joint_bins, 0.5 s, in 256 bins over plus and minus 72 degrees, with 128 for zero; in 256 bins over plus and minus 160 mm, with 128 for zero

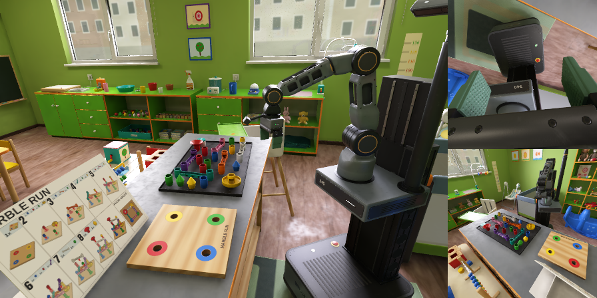R joints 17 3 113 0 64 -17, 414 -111 233, 0 0 -100, 0 -100 0, 94. Torso joints 444. Base. Camera 882 765 624, -27 -88 -40, -95 31 -4

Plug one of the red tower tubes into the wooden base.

128 127 129 128 128 127 255 128 215 137 151
